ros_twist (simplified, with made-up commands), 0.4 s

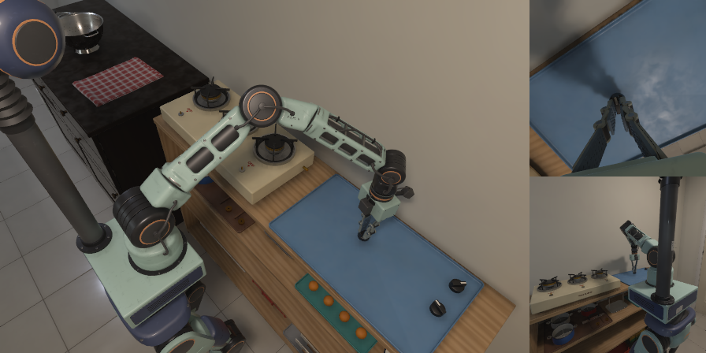R 545 -292 58, 0 0 -100, -26 -96 0, 11. Base. Camera -72 -527 980, 43 49 -76, 75 -66 1

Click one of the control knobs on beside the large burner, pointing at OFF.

twist: {linear: {x: -0.034, y: 0.157, z: 0.123}, angular: {x: 0.00, y: 0.01, z: 0.06}}
gripper: {position: 0.000}
cmd_vel: {linear: {x: 0.000, y: 0.000}, angular: {z: 0.000}}
